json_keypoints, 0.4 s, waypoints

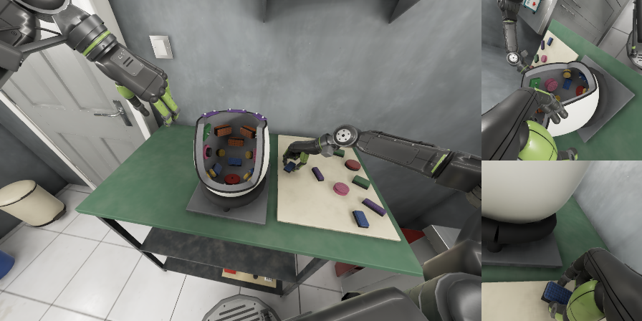R 499 -324 50, 1 21 -98, 82 55 13, 12, tips 15 28 124, 15 65 125, 7 45 63, -10 43 56, -22 41 51. L 496 86 321, 42 2 -91, 45 86 22, 43, tips 15 -18 124, 24 -76 125, 6 -76 125, -10 -40 66, -21 -39 59. Base. Camera 104 -22 502, 71 -18 -68, -24 -97 0
{"right": {"points": [497.6, -350.1, 167.6, 485.7, -333.3, 48.2, 512.3, -315.4, 52.5], "thumb": [14.7, 27.8, 124.1], "index": [14.9, 65.3, 125.2], "middle": [6.8, 44.8, 62.7], "ring": [-10.4, 42.6, 56.0], "little": [-21.8, 41.4, 51.1]}, "left": {"points": [446.0, 84.1, 430.2, 510.3, 113.6, 328.2, 481.7, 58.9, 314.0], "thumb": [15.1, -18.0, 123.9], "index": [23.7, -76.4, 125.2], "middle": [6.3, -76.3, 125.4], "ring": [-10.0, -40.2, 66.0], "little": [-21.0, -38.6, 59.2]}, "base": [0.0, 0.0, 0.000]}

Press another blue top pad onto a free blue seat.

{"right": {"points": [498.9, -349.6, 191.4, 491.8, -326.8, 73.3, 508.4, -316.1, 76.1], "thumb": [17.0, 44.2, 119.1], "index": [17.1, 49.5, 120.3], "middle": [6.8, 44.8, 62.6], "ring": [-10.2, 42.3, 56.0], "little": [-21.2, 40.7, 51.3]}, "left": {"points": [445.9, 84.1, 430.1, 510.3, 113.7, 328.2, 481.5, 58.8, 313.9], "thumb": [15.1, -18.5, 124.0], "index": [23.0, -75.6, 125.7], "middle": [6.3, -76.4, 125.5], "ring": [-10.0, -40.1, 65.2], "little": [-20.8, -38.9, 58.5]}}
